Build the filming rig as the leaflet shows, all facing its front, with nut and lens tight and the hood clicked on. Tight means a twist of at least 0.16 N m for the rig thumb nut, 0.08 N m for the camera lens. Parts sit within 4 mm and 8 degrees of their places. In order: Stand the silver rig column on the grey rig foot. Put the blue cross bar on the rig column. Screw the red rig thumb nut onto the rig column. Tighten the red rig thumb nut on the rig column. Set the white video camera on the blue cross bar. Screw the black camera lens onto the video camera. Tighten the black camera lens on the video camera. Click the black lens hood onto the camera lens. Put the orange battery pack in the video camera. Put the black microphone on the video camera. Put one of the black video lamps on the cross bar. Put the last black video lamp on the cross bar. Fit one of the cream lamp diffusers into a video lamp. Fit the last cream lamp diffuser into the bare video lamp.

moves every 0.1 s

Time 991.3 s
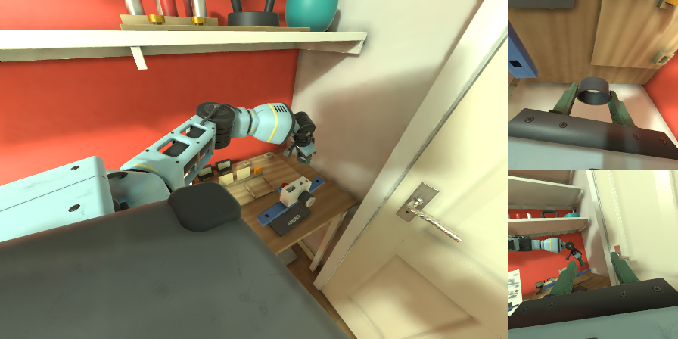C539 R593586247505464593600500495062e608563135 L558610406524589539457474587054e476546353 E551539

L521495455511516522500
L519495451511516523500
L516497448511515524500e536485484
L512499447510514524500e538487481
L508501446509513524500
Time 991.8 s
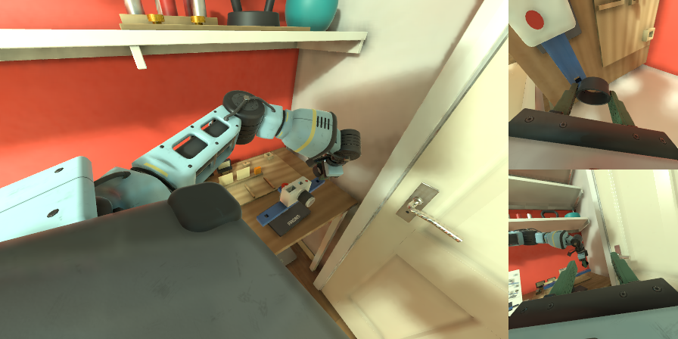C539 R593586247505464593600500495062e607563135 L567608379499584554501446584054e494539345 E551539

L504502445509512524500
L498505446509512526500
L494506448509511527500
L490507452508510527500
L487508457508509527500
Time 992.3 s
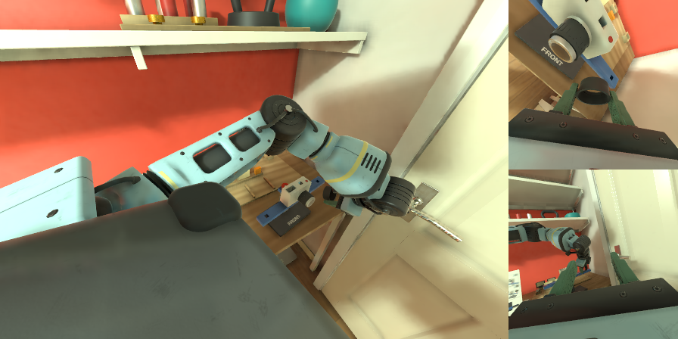C539 R593586247505464593600500495062e607563135 L566611350475567570547445569054e513539331 E551539

L484507465507508526500
L481506473507506524500
L480505483506504520500
L481505491504503514500
L486503499501501508500
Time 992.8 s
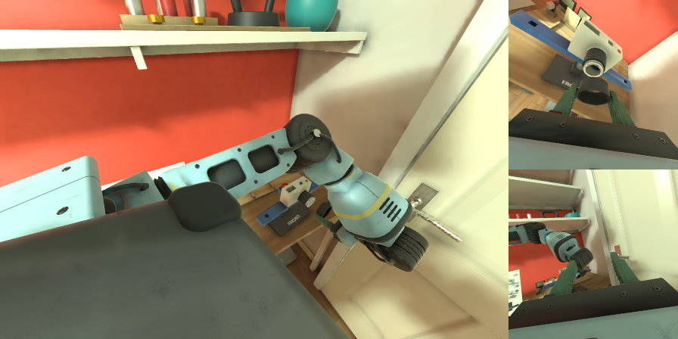C539 R593586247505464593600500495062e607563135 L556614337461545580573462557054e522544322 E551539

L491501503500500503500
hold
L499501501
hold
hold
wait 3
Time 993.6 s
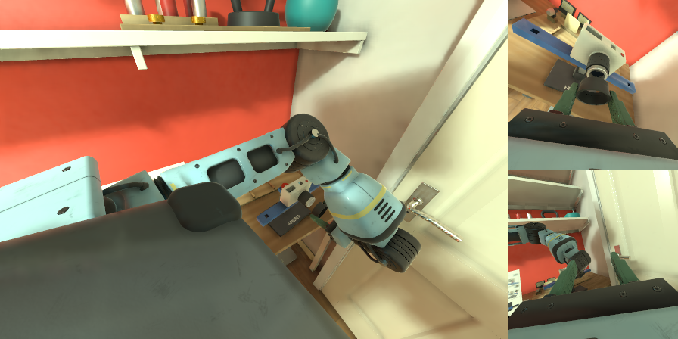C539 R593586247505464593600500495062e608563135 L554614338460544580574464557054e521544323 E551539

L500499501501501501500
L499498502501502501500
L497498503501502501500
L497498504
L497499504
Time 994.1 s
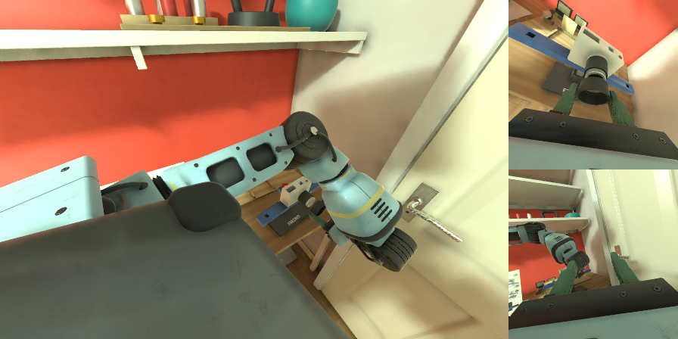C539 R593586247505464593600500495062e608563135 L553613340461542582576464555054e521543324 E551539

L497500504
L497500504
L498499504
L498499504
L497500504
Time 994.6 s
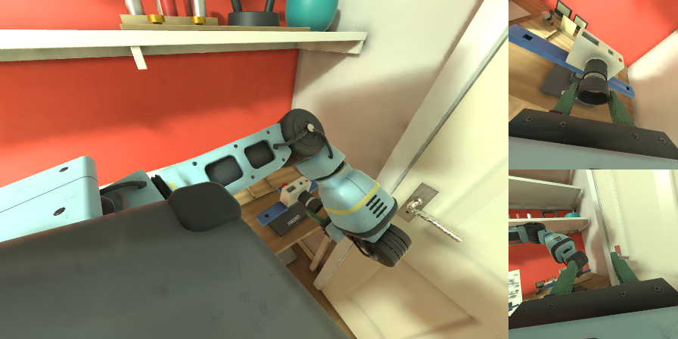C539 R593586247505464593600500495062e608563135 L551613342461542582576464555054e520542325 E551539

L497500504
L497500504
L497500503
L497500503
L498499503
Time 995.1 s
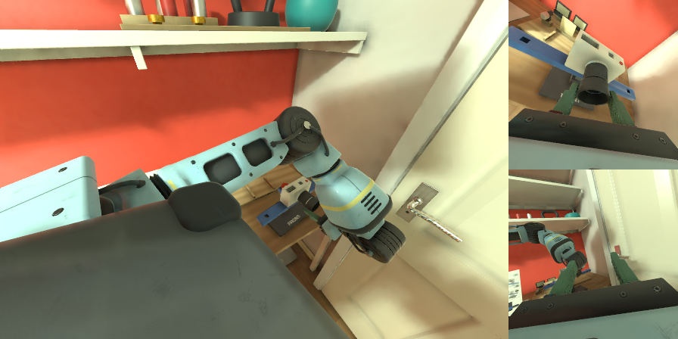C539 R593586247505464593600500495062e608563135 L550613344461542582576464554054e518542327 E551539

hold
hold
hold
L499500502
L498500503
L497500504
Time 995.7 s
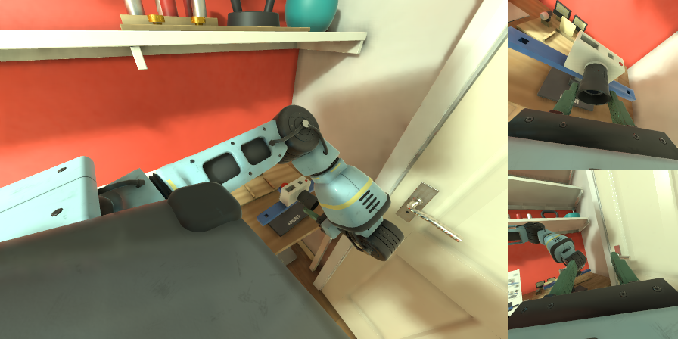C539 R593586247505464593600500495062e607563135 L549613345461542582576464554054e518541327 E551539

L496500505
L496501506
L495501507
L494501508
L494502508
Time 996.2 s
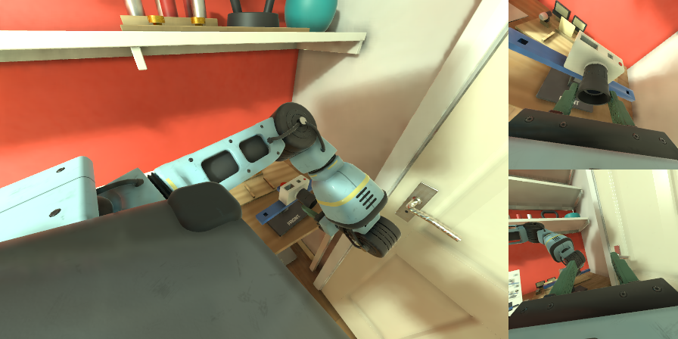C539 R593586248505463593600501495062e607563136 L548612346462542582576464554054e516540329 E551539

L494503508
hold
L496503505
L498504503
L500504500
L501503499
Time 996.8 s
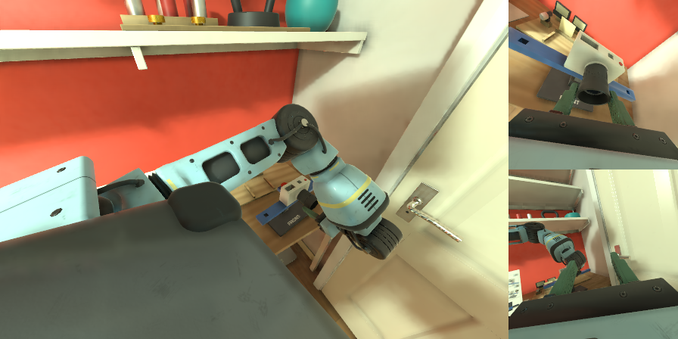C539 R593586247505464593600501495062e607563135 L549613345461542582576464554054e517541328 E551539

L502502497
L502501496
hold
L501500499
hold
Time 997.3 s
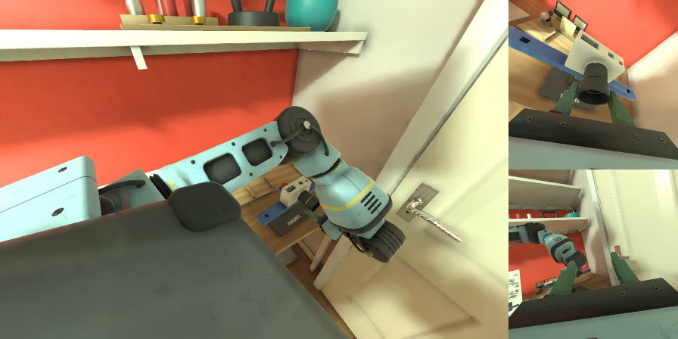C539 R593586247505464593600500495062e608563135 L550613344461542582576464555054e518542327 E551539

hold
hold
L502500498
L503500496
L503501495
L503501495
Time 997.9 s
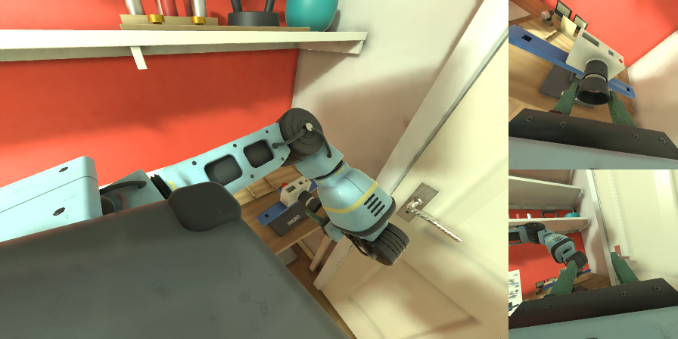C539 R593586247505464593600500495062e608563135 L551613342461542582576464555054e519542326 E551539

L502500497
hold
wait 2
L500500501500499500500
hold
L499500502
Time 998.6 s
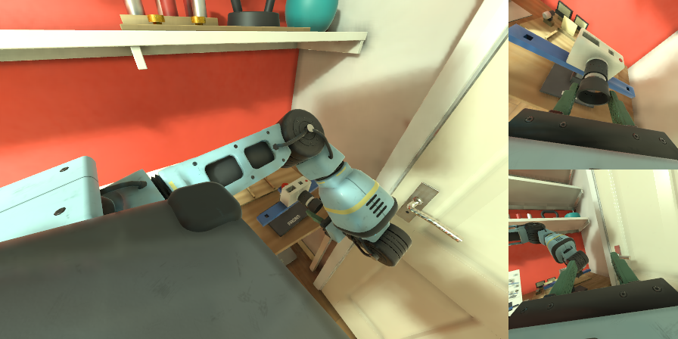C539 R593586247505464593600500495062e608563135 L551613342460542581575464555054e520542325 E551539

L498499503
L498499504
L498500503
L497500503
L498500502
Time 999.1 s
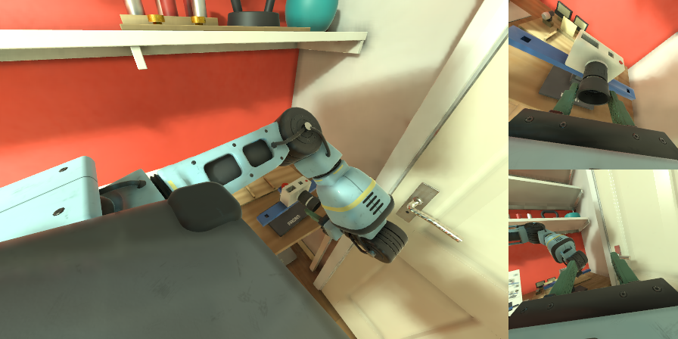C539 R593586247505464593600500495062e608563135 L550613344460542581575464555054e518542327 E551539

hold
hold
L499500502
L498500503
L497500504
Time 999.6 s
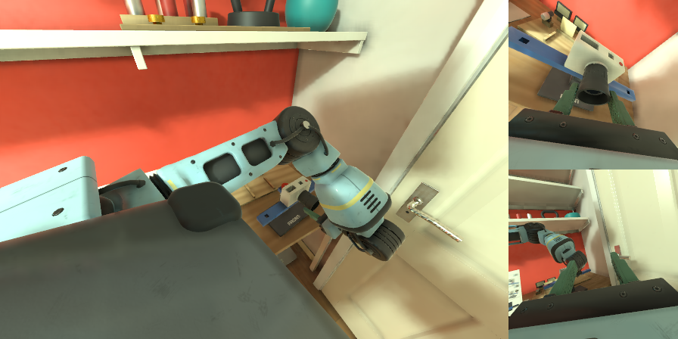C539 R593586247505464593600500495062e608563135 L549613345460542582575464555054e518542327 E551539

L497500504
L496500505
L496500505
L495501506
L495502507
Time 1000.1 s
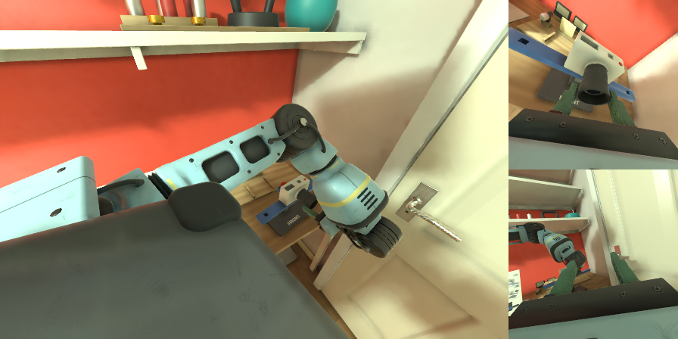C539 R593586247505463593600500495062e607563136 L548612346461542582575464555054e517541329 E551539

L494502508
L493502509500499500500
hold
hold
L496504506
L497504504
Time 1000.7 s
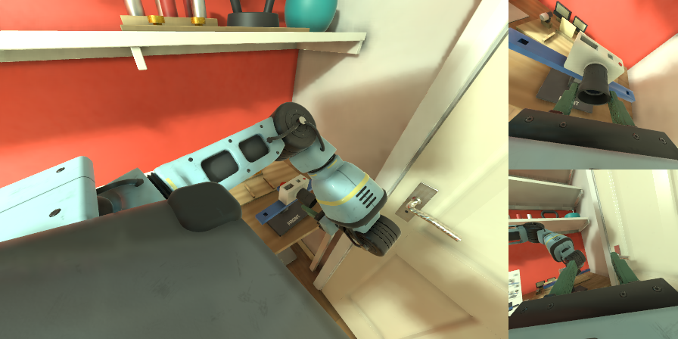C539 R593586248505464593600501495062e607563136 L548612346461542582575464555054e516540329 E551539

L499504502
L500503500
L500503499
L501502498
L502501496
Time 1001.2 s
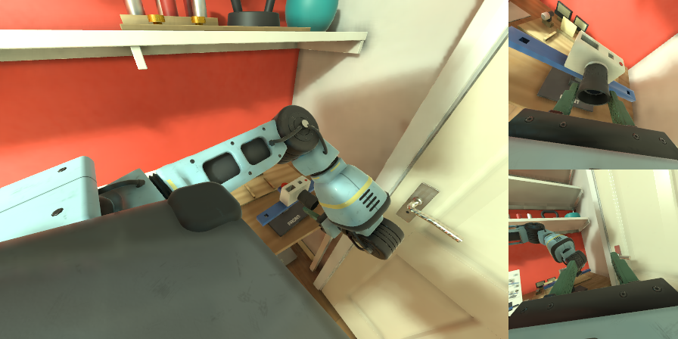C539 R593586247505464593600500495062e607563135 L549613345460542581575464556054e518541327 E551539

L503501496
L502500497
hold
hold
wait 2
L502500498
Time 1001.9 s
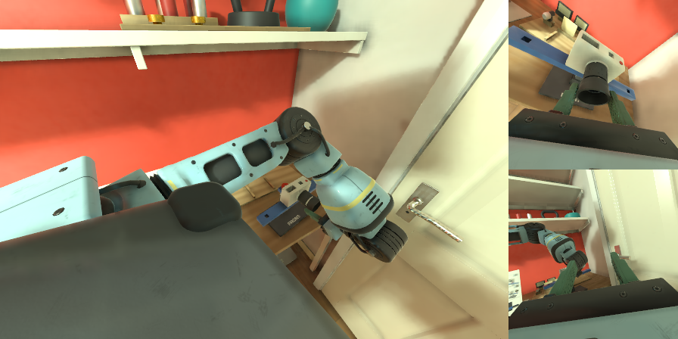C539 R593586247505464593600500495062e608563135 L550613343460542581575464556054e518542327 E551539

L503501496
L504501495
L504500495
hold
hold
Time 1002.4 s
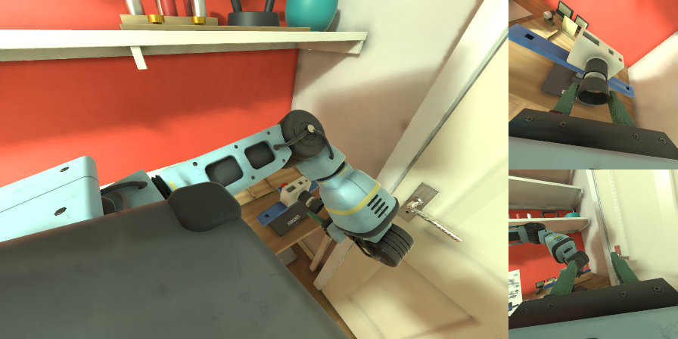C539 R593586247505464593600500495062e607563135 L552613341460542581575464556054e520543325 E551539

hold
hold
L499501501
L498501502
L498500503
L498499504
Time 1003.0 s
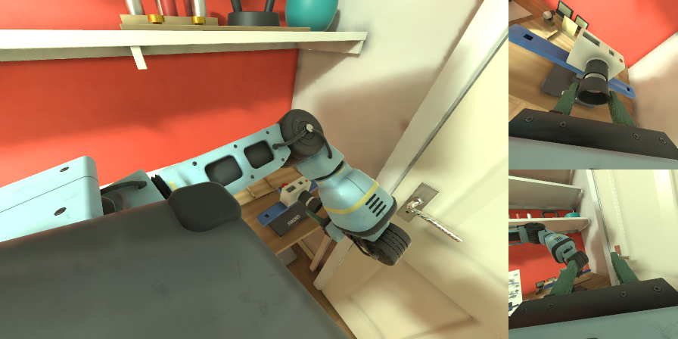C539 R593586247505464593600500495062e608563135 L551613342460542581575464556054e519542326 E551539

L497500504
L497500503
L498500503
L499500502
L499500501
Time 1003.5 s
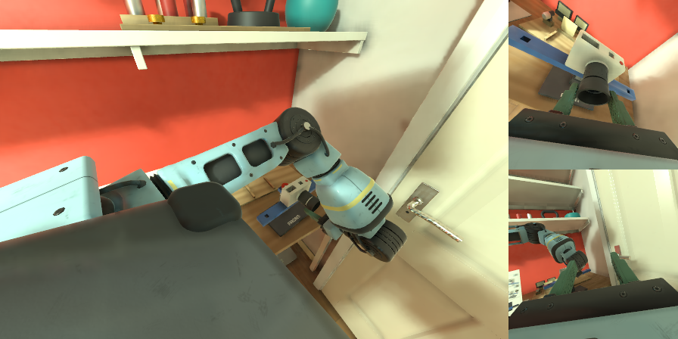C539 R593586247505464593600500495062e608563135 L550613344460542581575464556054e518542327 E551539

hold
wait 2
L499500502
L497500504
L496500504
L496500505
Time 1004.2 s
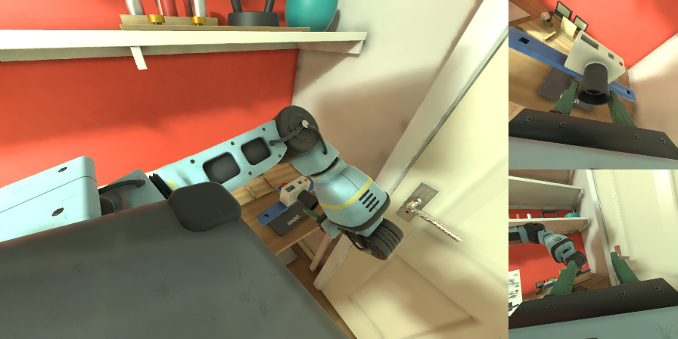C539 R593586247505464593600500495062e607563135 L549613345460542581575464555054e517542328 E551539

L496500506
L495501507
L494502508
L494503509
L493503510
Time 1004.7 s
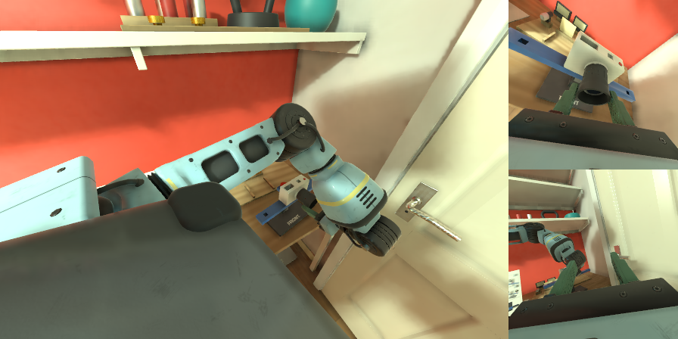C539 R593586248505463593600501495062e607563136 L548612347461543581575464555054e516541329 E551539

L492503511
hold
hold
L494505507
L496505504500499501500e502500498
L498505502
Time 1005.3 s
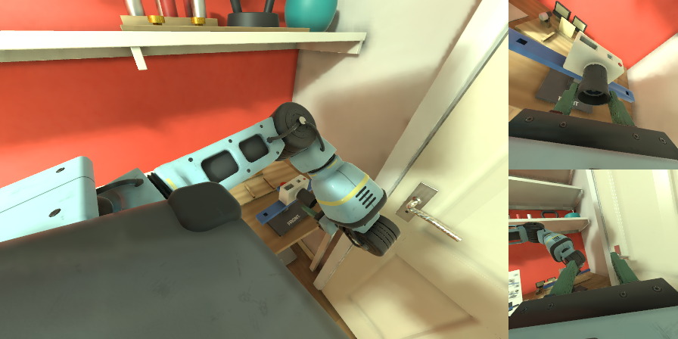C539 R593586248505464593600501495062e607563136 L548612347461542582575463555054e516540329 E551539

L499504500
L500503499
L501502497
L502502495
L503501495
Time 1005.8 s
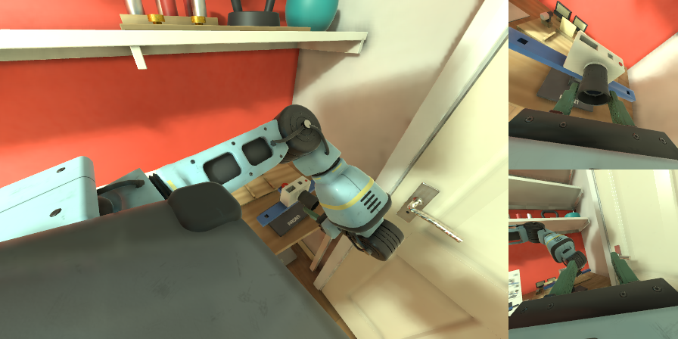C539 R593586247505464593600500495062e607563135 L549613345461542582575464555054e518541326 E551539

L503501495
L502500496
hold
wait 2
L500500499500500500500
hold
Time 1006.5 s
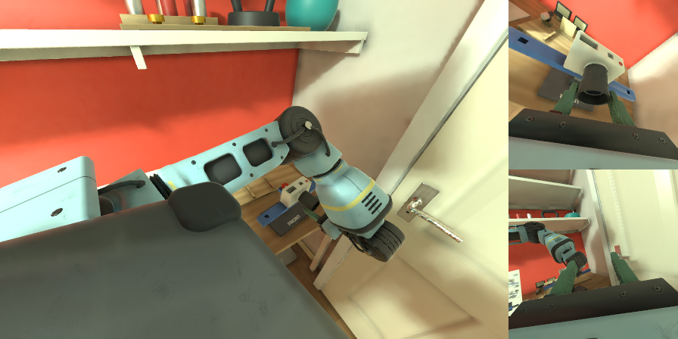C539 R593586247505464593600500495062e608563135 L550613344460542582575464555054e519541326 E551539

hold
L501500499
L500500500
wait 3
L500500500500500500515
hold
hold
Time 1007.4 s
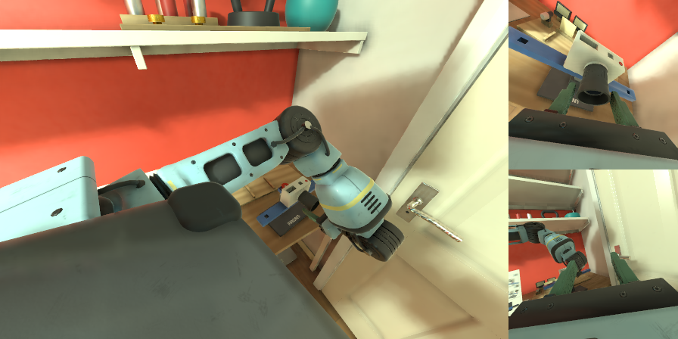C539 R593586247505464593600500495062e608563135 L549613345460542582575464555069e518541327 E551539

hold
L501499498
L505495489
L510491481499500499500
L515488481498499497500
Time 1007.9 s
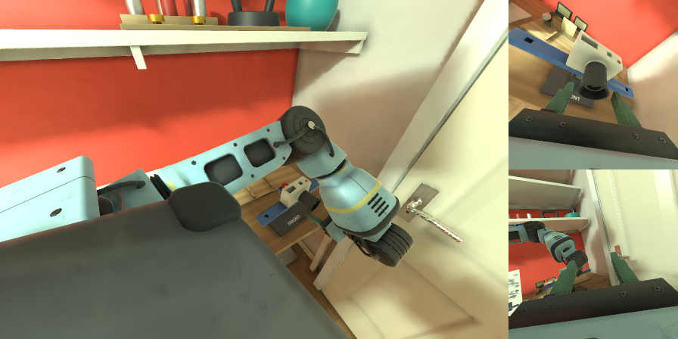C539 R593586247505464593600500495062e608563135 L552611340461542582575464555069e520540324 E551539

L519487487498497494500
L525488501495495487500
L529490515491493481471
L527492529489490476500
L522496540488488474500
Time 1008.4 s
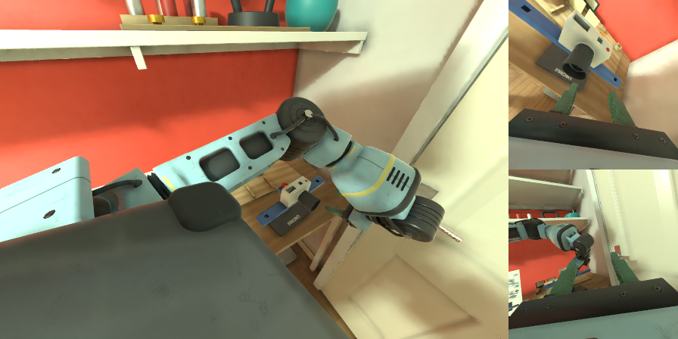C539 R593586247505464593600500495062e607563135 L565605343467562571556453568048e518537326 E551539

L514499550488487474500
L505502555488487475500
L494505557489487477500
L485509557490487479500
L476512555491487481500
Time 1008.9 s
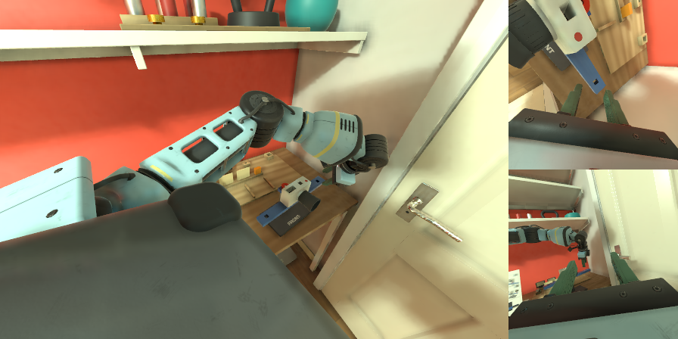C539 R593586247505464593600500495062e607563135 L566607373485586548514453587040e500538342 E551539

L470513551492488483500
L466513547492489485500
L462515544492490486500
L459516540493490487500e456508514
L457517538493490488500
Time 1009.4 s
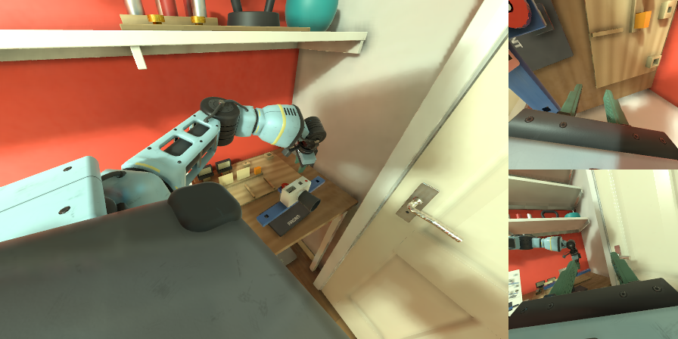C539 R593586247505464593600500495062e608563135 L546615398502594533483468593040e475544353 E551539

L456517535493490488500
L454519533494490488500
L453519531493491489500
L451520529493491489500
L453522526493491488500
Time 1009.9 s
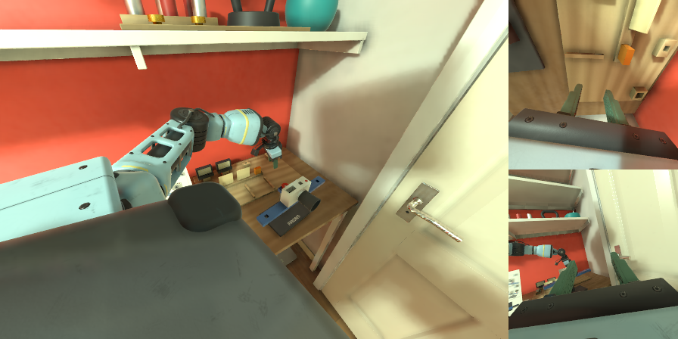C539 R593586247505464593600500495062e607563135 L521625416518596522461486591040e454552355 E551539

L456522523494492489500
L465519519495494492500
L475517513497496494500
L486513508499498497500
L494509504500499499500
